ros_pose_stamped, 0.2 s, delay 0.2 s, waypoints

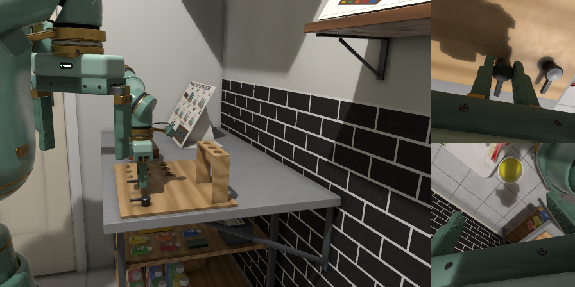R 385 -315 257, -1 0 -100, -94 34 0, 110. L 398 120 47, 1 -1 -100, 26 -97 1, 25. Base. Camera 536 -784 375, 6 97 -23, 100 -6 3
right_pose: {position: {x: 0.3854, y: -0.3148, z: 0.2567}, orientation: {x: 0.573, y: -0.819, z: 0.000, w: 0.004}}
right_gripper: {position: 0.1100}
left_pose: {position: {x: 0.3983, y: 0.1195, z: 0.0466}, orientation: {x: 0.992, y: 0.129, z: 0.007, w: 0.004}}
left_gripper: {position: 0.0246}
base: {forward: 0.0000, left: 0.0000, turn_left: 0.000}

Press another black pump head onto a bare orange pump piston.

right_pose: {position: {x: 0.3853, y: -0.3147, z: 0.2569}, orientation: {x: 0.573, y: -0.820, z: -0.002, w: 0.006}}
left_pose: {position: {x: 0.3837, y: 0.2001, z: 0.0955}, orientation: {x: 0.992, y: 0.129, z: 0.006, w: 0.006}}
left_gripper: {position: 0.0000}
base: {forward: 0.0000, left: -0.0004, turn_left: -0.001}
